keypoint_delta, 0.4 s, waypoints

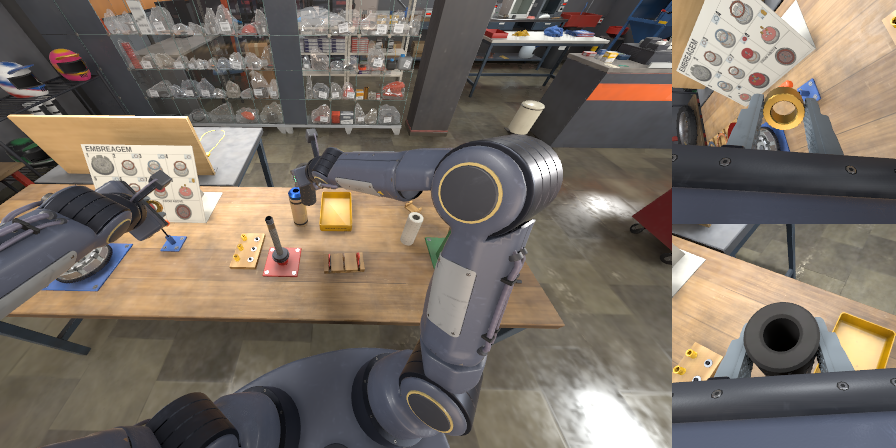R -97 417 566, -40 59 70, 87 0 49, 49. L -428 368 371, -37 61 70, 56 75 -36, 36. Base. Head -12 49. Camera 1499, 0 75 66, 100 0 0

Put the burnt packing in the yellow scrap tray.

R561603591540500531533500500 L500500500494492503505507496 B500500500 E500500
